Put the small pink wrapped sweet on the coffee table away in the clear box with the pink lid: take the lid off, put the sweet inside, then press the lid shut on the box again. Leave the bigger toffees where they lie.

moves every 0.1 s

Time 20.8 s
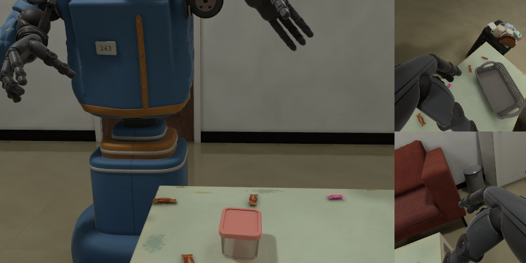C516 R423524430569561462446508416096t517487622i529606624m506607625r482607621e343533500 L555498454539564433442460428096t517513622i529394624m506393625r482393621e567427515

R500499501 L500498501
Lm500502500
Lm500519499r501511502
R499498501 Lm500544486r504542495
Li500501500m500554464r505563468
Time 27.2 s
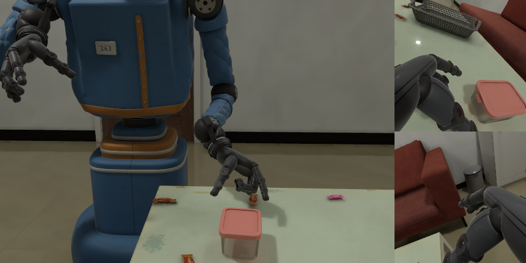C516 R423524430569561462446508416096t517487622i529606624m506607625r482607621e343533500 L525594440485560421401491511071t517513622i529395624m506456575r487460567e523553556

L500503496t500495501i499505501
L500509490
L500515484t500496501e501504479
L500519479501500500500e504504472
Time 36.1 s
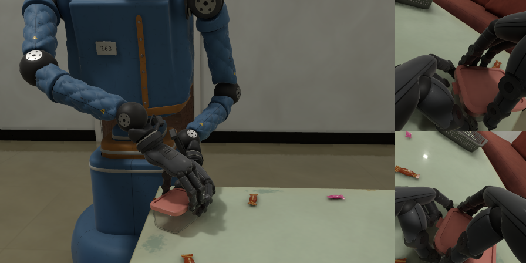C516 R491595444509599511585498447081t517497625i528595627m506594625r483594621e398523479 L493605447456560433413491549045t517495623i527413623m506455563r486457556e525552557

Ri498477502
Rt503548497i498476500m500484498r501492500
hold
Rt503547497i498477500
Rm500484499r501491501
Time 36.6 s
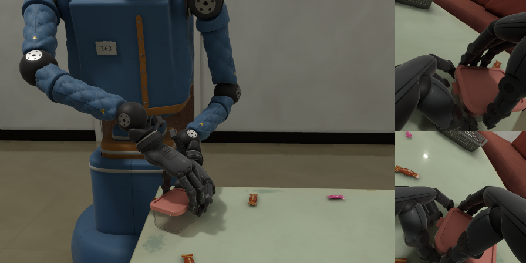C516 R491595444509599511585498447079t516498625i528594626m506594624r483594621e398523479 L493605447456560433413491549045t517495623i527413623m506455563r486457556e525552557

hold
hold
R499497500 L500501500
R499495500 L501502500
R499493500 L501503501
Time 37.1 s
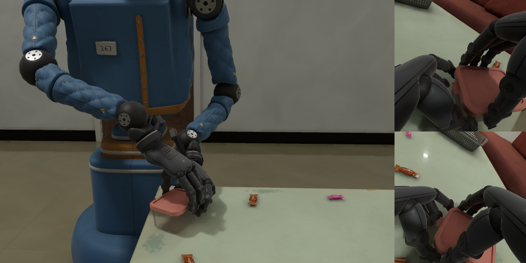C516 R491595443508599511585499447079t516499625i528594626m506594624r483594621e398523479 L493605447456560433413491549045t517496623i527413623m506455563r486457556e525552557

R499491500 L501504501
R499489500 L501505502
R498492500r500492500 L501506502
R498492499
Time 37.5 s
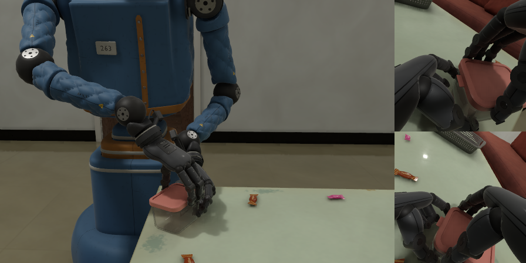C516 R490591443509599511585498447079t516499625i528594626m506594624r483594621e397521478 L493606447456559433414491549045t518496623i527413623m506455563r486457556e525552557

R499491499
R499490500 L500504501
R499488501 L500502501
R500485501 L500500502
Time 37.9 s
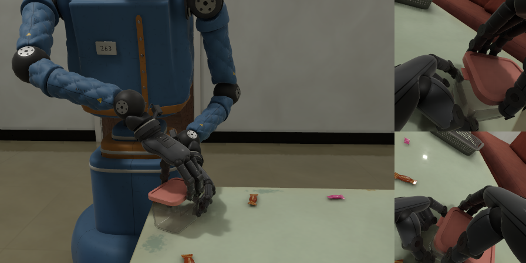C516 R490587443509599511585498447079t516499625i528594626m506594624r483594621e395520477 L493606447456560433413491549045t518496623i527413623m506455563r486457556e525552557

R500484501 L501499502
R500489501 L501499501
hold
R499498501
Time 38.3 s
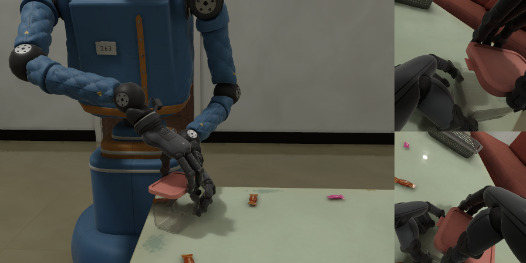C516 R490584443509599511585498447079t516499625i528594626m506594624r483594621e394519476 L493605447456560433413491549045t517496623i527413623m506455563r486457556e525552557

hold
Lt502475498i498524496
Lt500491500i499508500
Lt500501500i500500501
Li500499502
Lt500501501i500499502
Lt500502501i500498502
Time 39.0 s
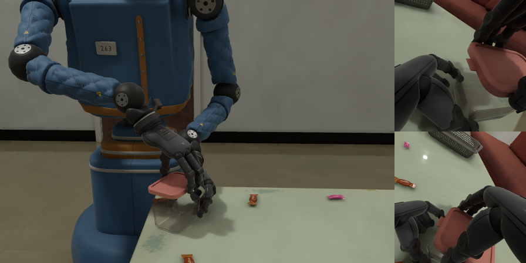C516 R490584443509599511585498447079t516499625i528594626m506594624r483594621e394519476 L493606447456560433413491549050t517499624i527410625m506455563r486457556e525552558

Lt500505501i501494501m500501502r500501502
Rt504545498i499477501r500492500 Lt500508500i501492500m500501505r500501505
Lt500506500m500500506r500501505
Lm500500506r500501506
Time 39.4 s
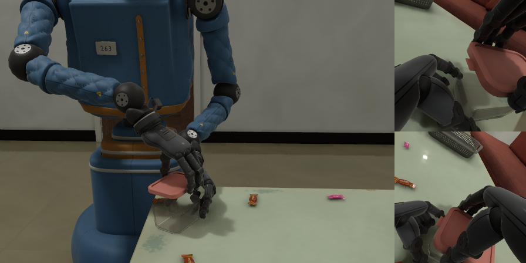C516 R490584443509599511585498447079t518498625i528594626m506594624r483594621e394519476 L493606447456560433413491549061t517506624i528402625m506456569r487459561e525552558

R499498500 L500498502i500499500m500500506r500501505
R496496495 L503496507i500499500m500501505r500501504
R491494488 L508493513t500498500i500502500r500500503
R484491478 L515489521501500499500t500492500i499508500e518489515
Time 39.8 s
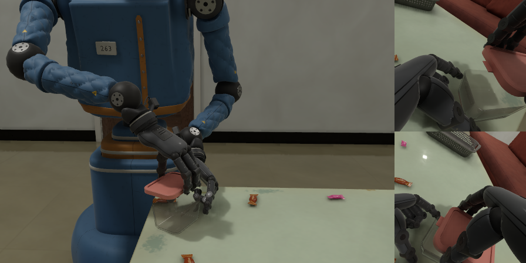C516 R488583439509599511585498447079t518498625i528594626m506594624r483594621e393518475 L496604451456561433413491549058t517505624i528403625m506457574r487460566e526551560

R479488470t501545497i499477501r500492500 L521487525502501497500t500489497i499511496e526485518
R476486463 L526488520505503492500t500490494i499510492e530485510
R473486461 L530491511508504488500t500490488i500511486e533487499
R474485462 L532493505509505486500t500489486i499511488e533487492
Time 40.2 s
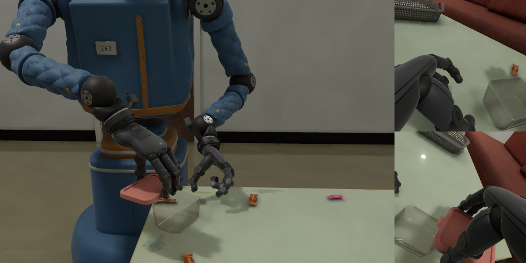C516 R477577422509599511585498447079t517499625i528594626m506594624r483594621e390513472 L508600459462572442415497552035t517490615i527420614m506457575r487460567e539544565

R477487467 L531494504509505485500t500490490i499511493e531487489
R483489475 L530494504509505485500t500490495i499509497e528487488
R488493484 L530494504509504485500t500498498i500502498e526487488
R494496493 L530494504509504485500t500491498i499508497m500500498r500500498
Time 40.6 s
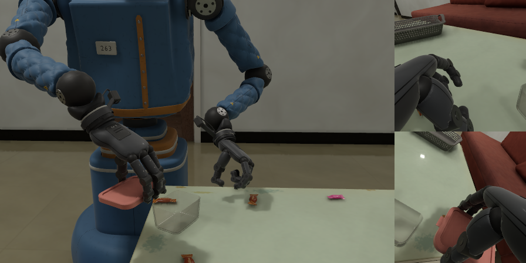C516 R471574412509599511585498447079t517499625i528594626m506594624r483594621e392510471 L522599461476586455419508558021t517480607i526429608m506457574r487460567e552538561

L530494503509505485500t500498500i500501500m500499500r500501500
L530494503510505485500t500498500m500500501
L530494504510504486500t500497499i499504499m500500499r500500499e521485486
L529495504509504486500t500500501i500499500m500500501r500499500e520485486
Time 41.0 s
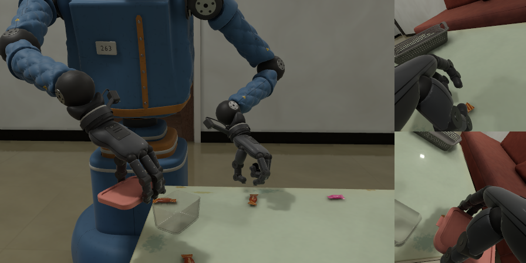C516 R471574412509599511585498447079t517499625i528594626m506594624r483594621e392510470 L536597463493595470426516566014t518475607i526434608m506456574r487460566e562531556

L529495504509505485500t500501501i500498501
L530495504509505485500m500500501r500500501
L530495504509504485500t500501500
L530496504510504485500
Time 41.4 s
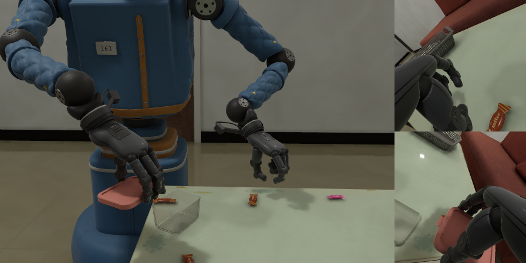C516 R471574412509599511585498447079t517499625i528594626m506594624r483594621e392510470 L550596465513598483435521573017t517477608i526430609m506456575r487460567e569525552

L529495504510505485500
L529495504509505485500e512486487
L530496504509504485500
L530496504509504485500
